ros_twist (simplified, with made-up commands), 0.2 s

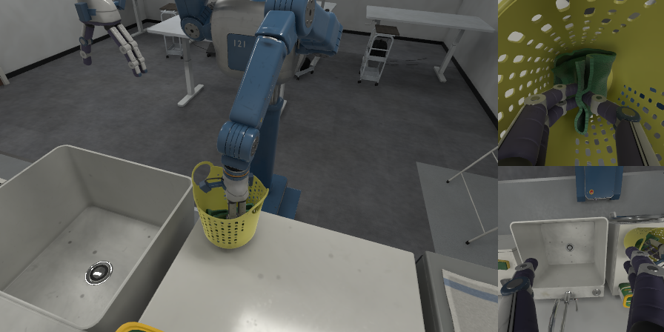R 547 -225 392, 0 0 -100, 0 100 0, 126, tips 0 -75 146, 12 74 147, -12 74 147. L 637 112 85, -1 -6 -100, -84 -54 4, 3, tips 0 10 143, 12 -10 145, -12 -10 145. Camera 1067 277 650, -72 -21 -66, -31 95 4

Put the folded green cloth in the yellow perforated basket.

right_twist: {linear: {x: 0.000, y: 0.000, z: 0.000}, angular: {x: 0.00, y: 0.00, z: 0.00}}
right_gripper: {position: 0.126}
right_thumb: {thumb_x: 0.000, thumb_y: 0.000, thumb_z: 0.000}
right_index: {index_x: 0.000, index_y: 0.000, index_z: 0.000}
right_middle: {middle_x: 0.000, middle_y: 0.000, middle_z: 0.000}
left_twist: {linear: {x: 0.001, y: -0.003, z: 0.044}, angular: {x: 0.04, y: -0.09, z: 0.01}}
left_gripper: {position: 0.000}
left_thumb: {thumb_x: 0.000, thumb_y: 0.000, thumb_z: 0.000}
left_index: {index_x: 0.000, index_y: 0.000, index_z: 0.000}
left_middle: {middle_x: 0.000, middle_y: 0.000, middle_z: 0.000}
